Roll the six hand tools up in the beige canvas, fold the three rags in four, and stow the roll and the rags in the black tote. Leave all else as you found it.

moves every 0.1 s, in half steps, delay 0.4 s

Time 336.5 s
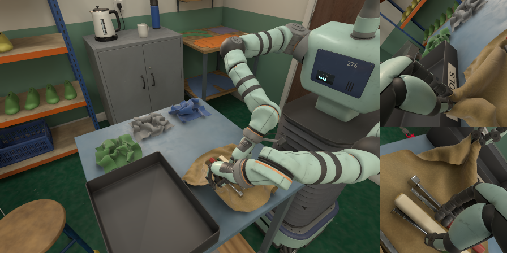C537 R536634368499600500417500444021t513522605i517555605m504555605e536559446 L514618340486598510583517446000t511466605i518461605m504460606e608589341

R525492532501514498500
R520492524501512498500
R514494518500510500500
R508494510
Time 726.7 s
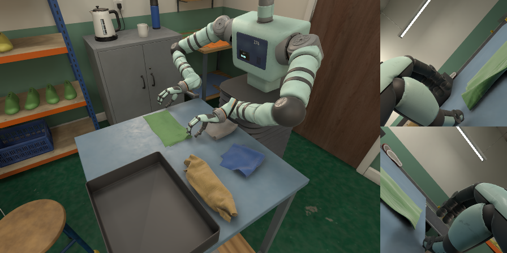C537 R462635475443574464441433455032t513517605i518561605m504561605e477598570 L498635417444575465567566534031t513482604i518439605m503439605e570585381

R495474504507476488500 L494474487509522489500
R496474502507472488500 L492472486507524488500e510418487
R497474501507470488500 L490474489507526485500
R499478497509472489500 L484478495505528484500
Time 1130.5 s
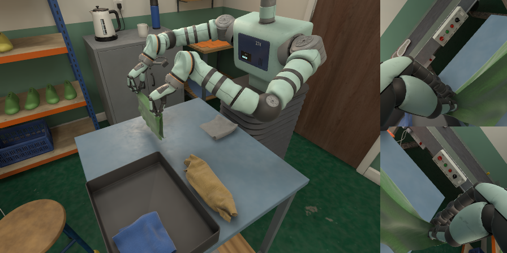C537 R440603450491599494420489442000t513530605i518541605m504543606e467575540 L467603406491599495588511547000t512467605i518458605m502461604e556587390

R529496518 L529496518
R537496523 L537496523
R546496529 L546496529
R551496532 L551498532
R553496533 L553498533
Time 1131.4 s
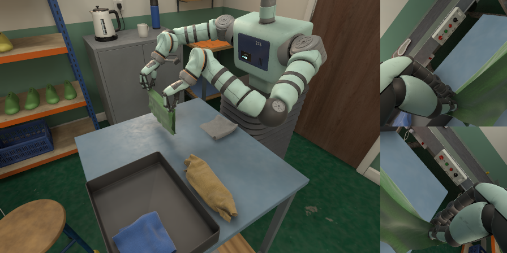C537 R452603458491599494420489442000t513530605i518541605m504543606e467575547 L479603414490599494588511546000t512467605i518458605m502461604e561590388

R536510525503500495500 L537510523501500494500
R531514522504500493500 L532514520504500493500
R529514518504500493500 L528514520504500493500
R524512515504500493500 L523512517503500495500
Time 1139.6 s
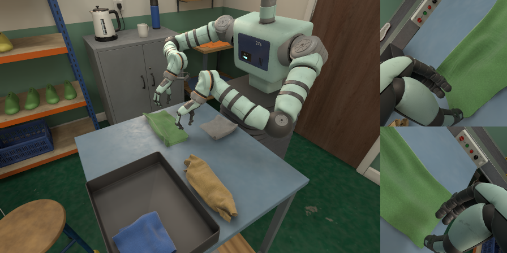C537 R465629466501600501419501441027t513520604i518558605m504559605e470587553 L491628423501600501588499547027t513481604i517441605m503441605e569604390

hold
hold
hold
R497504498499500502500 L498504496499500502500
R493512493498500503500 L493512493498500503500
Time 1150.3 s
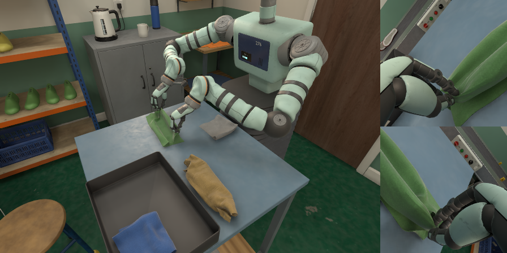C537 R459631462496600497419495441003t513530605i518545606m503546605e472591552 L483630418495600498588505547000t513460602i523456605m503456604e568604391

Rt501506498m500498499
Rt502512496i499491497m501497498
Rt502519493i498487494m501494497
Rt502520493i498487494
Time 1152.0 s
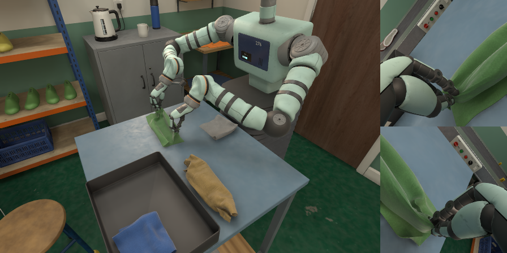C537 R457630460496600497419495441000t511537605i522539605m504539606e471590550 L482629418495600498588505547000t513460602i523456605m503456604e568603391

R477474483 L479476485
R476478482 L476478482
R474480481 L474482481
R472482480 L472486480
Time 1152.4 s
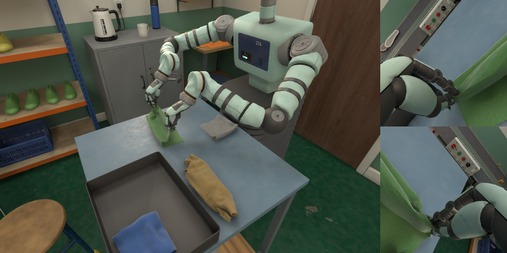C537 R452624457496600497419495441000t511537605i522539605m504539606e469585547 L478623414495600498588505547000t513460602i523456605m503456604e564599391

R471488482 L472486480
R475490484 L477488483
R481490488 L484490488
R490492494 L491494492
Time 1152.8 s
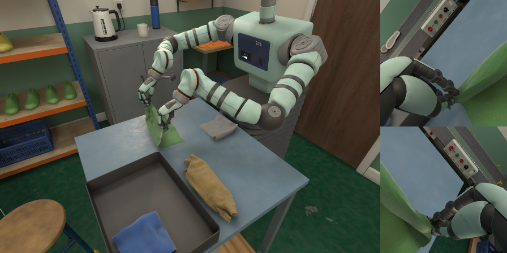C537 R447620453496600497419495441000t511537605i522539605m504539606e469583544 L472620410496600498588505547000t513460602i523456605m503456604e561596391

hold
hold
hold
R508500503502500497500 L508500503502500497500
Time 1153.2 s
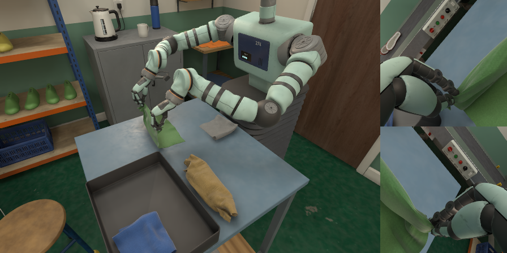C537 R441619450496600497419495441000t511537605i522539605m504539606e469582540 L467619407496600498588505547000t513460602i523456605m503456604e558593392

R515504507506500490500 L515504507505500489500
R522510509510500485500 L521510511508500484500
R528514512513500482500 L525512513510500480500
R529514514514500481500 L527514514511500479500
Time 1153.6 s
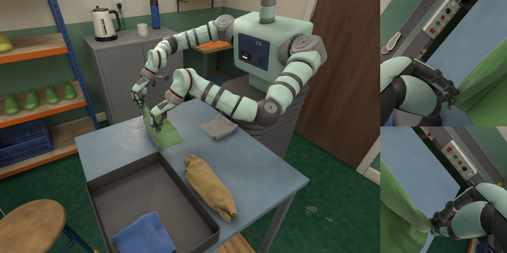C537 R442619450497600498419496441000t511537605i522539605m504539606e469582539 L467619407496600498588504547000t513460602i523456605m503456604e558593392

R528514512514500481500 L528514515513500480500
R526516511513500482500 L528516512512500481500
R524516510512500484500 L526516511509500482500
R522518509511500483500 L523518512509500482500
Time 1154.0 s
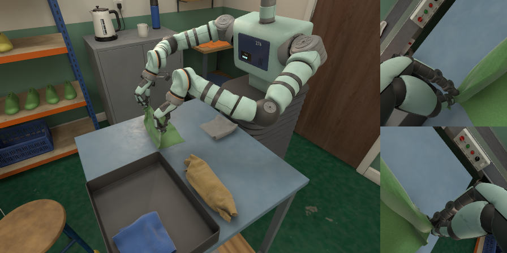C537 R446622452508600506419510442000t511537605i522539605m504539606e469582538 L472622409509600504588490547000t513460602i523456605m503456604e557593393

R521518511510500485500 L520518513508500484500
R521518511510500487500 L520520513507500485500t503481490
R520520510510500487500 L521520511508500486500
R515520507 L516518508
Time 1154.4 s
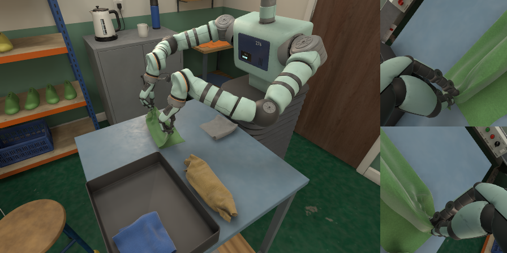C537 R452626455521597515422526443000t511537605i522539605m504539606e469581536 L478626412523597512585474545000t513460602i523456605m503456604e557594393

R510518504499500502500 L510518504499500502500m501508496
R506516501492500509500 L503518502495500508500
R502514501490500513500 L500514500492500514500
R500510500490500515500 L500510500492500516500
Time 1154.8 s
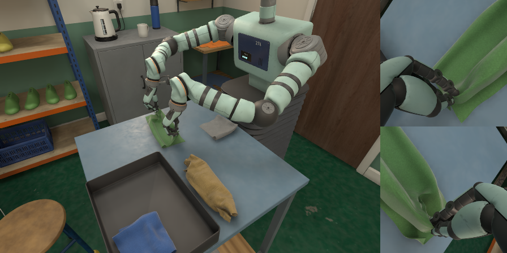C537 R456631457530593522425538446000t511537605i522539605m504539606e469582535 L482631415533593518582463544000t513460602i523456605m503456604e557595394

R500506500490500515500 L501506498491500518500
R500502500488500516500 L501504498491500518500
R500502500488500516500 L501502498491500518500
R500502500488500516500 L500502500490500515500
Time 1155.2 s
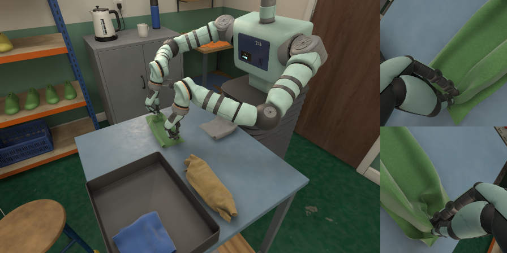C537 R456635457524596517423529444000t511537605i522539605m504539606e470586537 L482635415526596514584470545000t513460602i523456605m502456604e559598394

R500504500489500514500 L500502500490500515500
R500504500492500514500 L500502500493500515500
R502502501493500512500 L501500498494500513500
R502500501
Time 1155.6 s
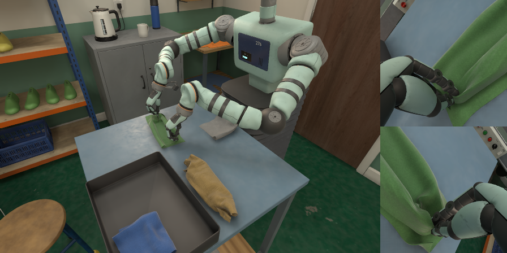C537 R456637456512599509420515442000t511537605i522539605m504539606e471588541 L481637414513599507587485546000t513460602i523456605m502456604e564602393

hold
L502498501
hold
Rt503515494
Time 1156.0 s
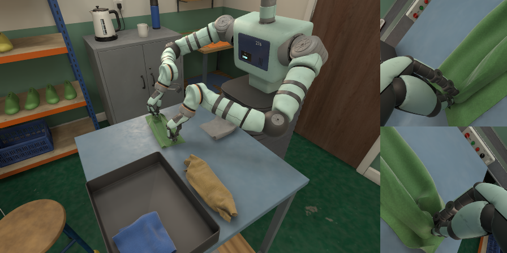C537 R455638456503600502419504441000t511537605i522539605m504539606e472591544 L481638414503600502588496547000t513460602i523456605m502456604e567604392

Rt502504498i496500499m499504499 L504496500499500502500t502491495i494508496m501501499
R502496501499500502500t501484501i497517503m499521501 L506496501t500510501i495494500m501489501
Rt502472500i499531501m500532500 L508496503499500502500t500524503i497483501m500486501
R500496500t504469499i498532499m500524499 L507496504t502527503i500481500m500484500
Rt501480498i498521497m501516498 L507498504499500502500i499486500m501488500
R502498501499500502500t500491499 L507500504t500508500i499494500m501493500
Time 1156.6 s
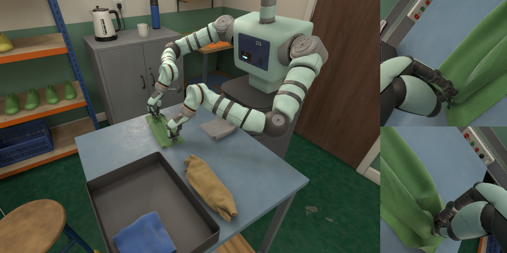C537 R455638456503600502419503441000t510536605i520540605m503542606e472591544 L481638414502600502588497547000t512460602i521455605m503455605e567604392

R502500501 L507500504499500502500t500502500m501498500
R502500501i500501500m500501500 L507500504
R503500499 L508500503499500502500t500499500
R501500498 L508500503
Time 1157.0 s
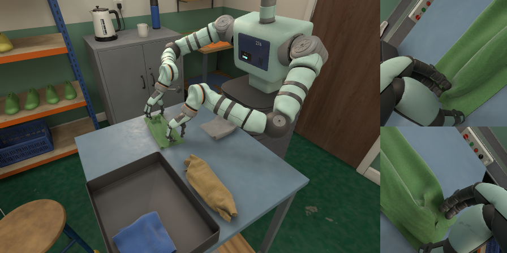C537 R455638456502600501419502441055t513506604i518573605m504573605e472592544 L482638415501600501588498547036t513485605i518436605m503437605e569605392

R500500500499500502500 L507500504499500502500
R502500501 L507500504
L507498504499500502500
L505498503499500502500
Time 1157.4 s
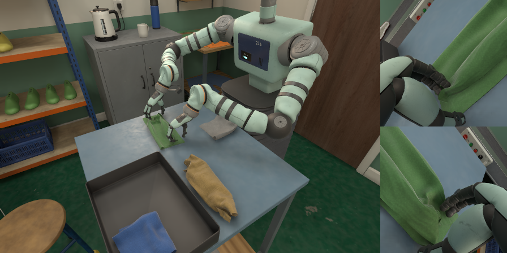C537 R455638456502600501419502441057t513505604i517573605m504574605e472592544 L483638415500600500588500547037t513485605i518436606m504436605e570606392

R500498500
R500498500499500502500
Ri501500501 Li500501500
hold
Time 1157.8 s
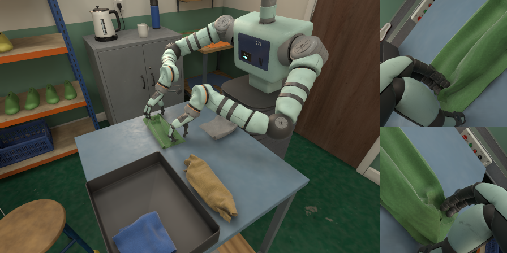C537 R455639456501600501419501441057t513505604i517574605m504574605e472592545 L484639416499600499588501547036t513485605i518436606m504436605e571607392

Li499501499
hold
hold
Ri500500499
Li500500501
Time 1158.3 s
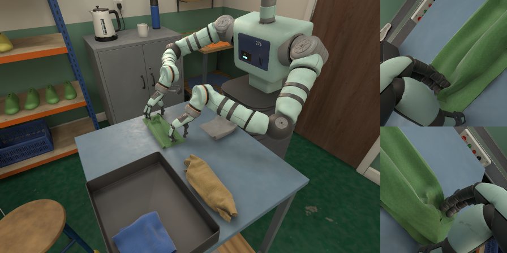C537 R455639456500600500419500441057t513505604i518573606m504574605e472593545 L484639416499600499588501547036t513485605i518436606m504436605e571607392

hold
hold
Ri499501500 Li501500500
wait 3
L502498501
hold
hold
R502490501 L502490501
R502484501 L502484501m499500500
R502480501 L502478501
R503476499 L503476499
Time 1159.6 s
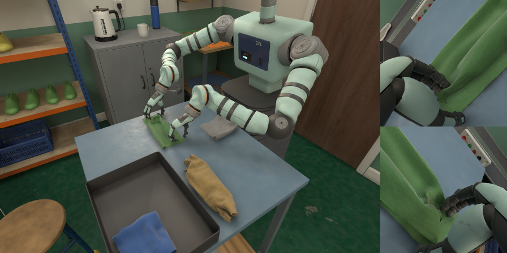C537 R455639456500600500419500441057t513505604i517574605m504574605e472593545 L484639416499600499588501547036t513485605i518437605m504436605e571607392

R503476499 L502476501
R502478501 L502478501
R502478501 L502480501
R502480501 L502482501e496488495
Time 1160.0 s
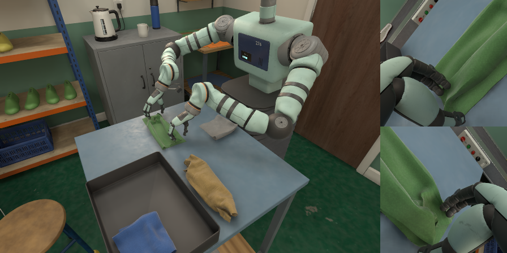C537 R455636456500600500419500441057t513505604i517574605m504574605e472591545 L484636416499600499588501547036t513485605i518437605m503436605e570606392

L503488499
hold
R503498499 L502496501
hold
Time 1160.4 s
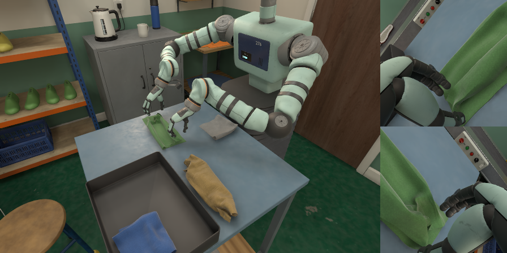C537 R455632456500600500419500441057t513505604i517574605m504574605e471589545 L484632416499600499588501547036t513485605i518437605m503436605e569605391

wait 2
R503498499t500506500i500494500m500494500
R502498497t500512500i500488500m500489500
R500498496t500512500i500487500m500488500
R500500496t500511500i500490500m500490500
R501500494499500502500t500503500i500498500m500499500
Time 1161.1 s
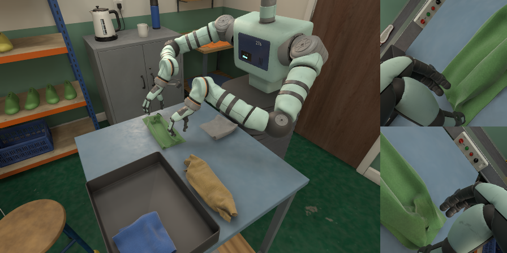C537 R455631456500600500419500441057t513505604i517574605m504573605e471589544 L484631416499600499588501547036t513485605i518437605m503436605e569603390

R501500494t500499500i500499500m500499500
R503500495t500499500
R503500495t500505499i500496499m500497499
R502498497t500502500i500498500m500498500
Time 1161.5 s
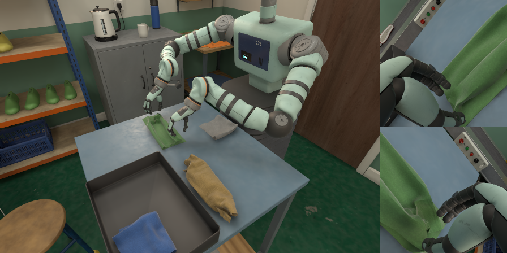C537 R454631455500600500419500441032t513517605i517561605m504561605e471589543 L484631416499600499588501547036t513485605i518437605m503436605e569603390

R502498497t500503500m500499500
R502498497t500507499i500496500m500498500
R502498497t500501500i500499500m500500501
R501498498i500501500
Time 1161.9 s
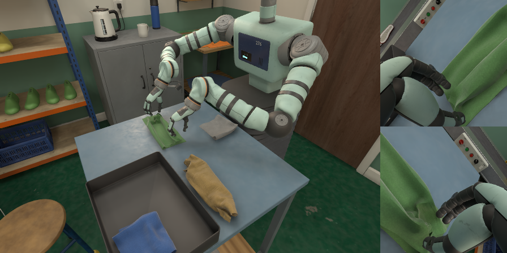C537 R455632453500600500419500441029t513518604i517559605m504560605e471590542 L484631416499600499588501547036t513485605i518437605m503436605e569603390

hold
hold
R502502501m500499499
R502508501
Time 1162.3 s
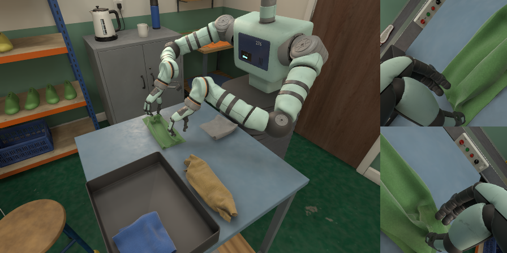C537 R455632452500600500419500441021t513523604i517556605m504558605e471590541 L484631416499600499588501547036t513485605i518437605m503436605e569603390

R502512501
R502512501
R503512502
R503512502
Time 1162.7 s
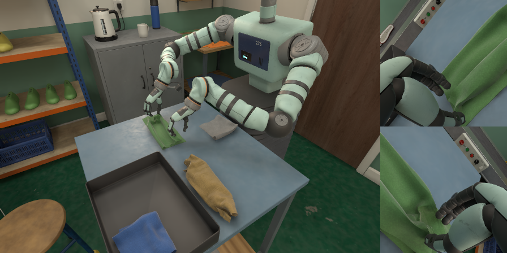C537 R454633452500600500419500441025t513521604i517558605m504559606e471590541 L484631416499600499588501547036t513485605i518437605m503436605e569603390

R502512501
R503510499
R503504499
Rt500499500
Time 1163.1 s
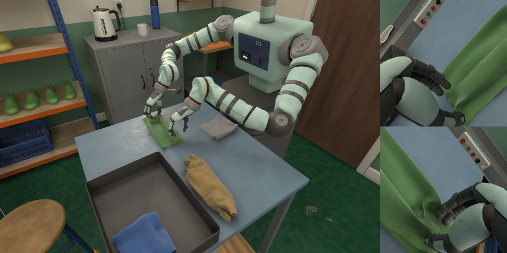C537 R454637452500600500419500441024t513521604i517558605m504558605e472592541 L484631416499600499588501547036t513485605i518437605m503436605e569603390

hold
hold
Rt500492500i500506500m500506500
Rt500485500i500512500m500512500
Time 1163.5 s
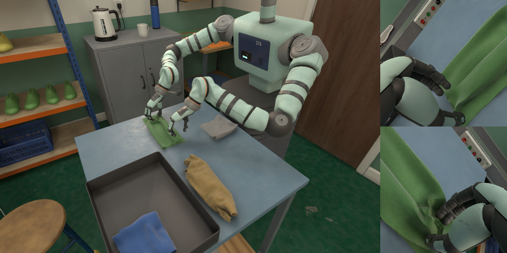C537 R455639452500600500419500441024t513521604i517558605m504558605e473593541 L484631416499600499588501547036t513485605i518437605m503436605e569603390

Rt501477499i500516500m500516500
Rt501476498i500514500m500517500
Rt500487499m500514500
Rt499500500m500505500
Rt500505501
R500496500t500505501
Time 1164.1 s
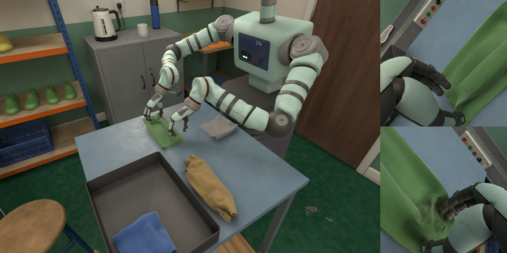C537 R455639452500600500419500441049t513508604i517569605m504568605e473593541 L484631416499600499588501547036t513485605i518437605m503436605e569603390

Rm500499500
Rm500499500
Rm500499500
hold
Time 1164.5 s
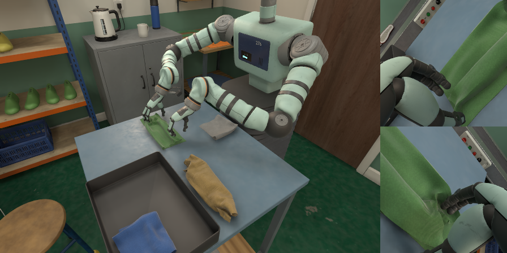C537 R455639452500600500419500441068t513498604i517578605m504580605e473593541 L484631416499600499588501547036t513485605i518437605m503436605e569603390

hold
R500498500
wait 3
R500496500
hold
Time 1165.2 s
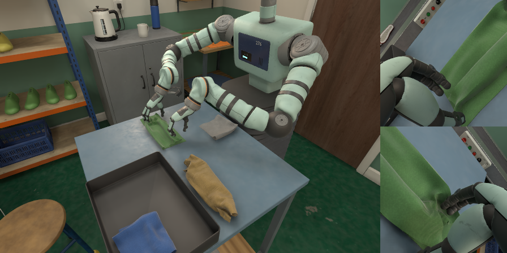C537 R454639452500600500419500441065t513501604i517578605m504578605e473593541 L484631416499600499588501547036t513485605i518437605m503436605e569603390

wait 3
R502490501
R502482501
R502476501
R502474501
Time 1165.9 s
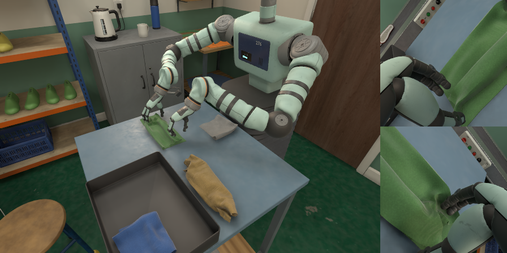C537 R454639452500600500419500441065t513501604i517578605m504578605e473593541 L484631416499600499588501547036t513485605i518437605m503436605e569603390

R502472501
R502472501
R502476501e493484496
R503482499
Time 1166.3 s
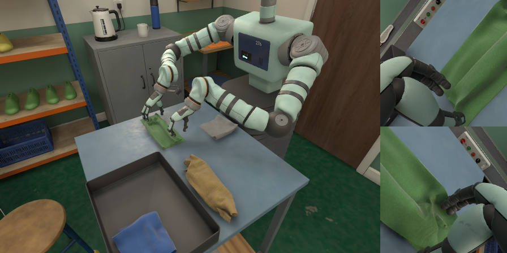C537 R454636452500600500419500441065t513501604i517578605m504578605e472592541 L484631416499600499588501547036t513485605i518437605m503436605e569603390

R502488501
R502494501
hold
hold
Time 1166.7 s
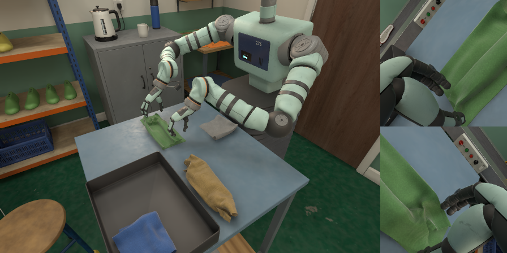C537 R454631452500600500419500441065t513501604i517578605m504578605e471589541 L484631416499600499588501547036t513485605i518437605m503436605e569603390

L494500501
L486502503
L483504504
L483504504501500498500
L488508504
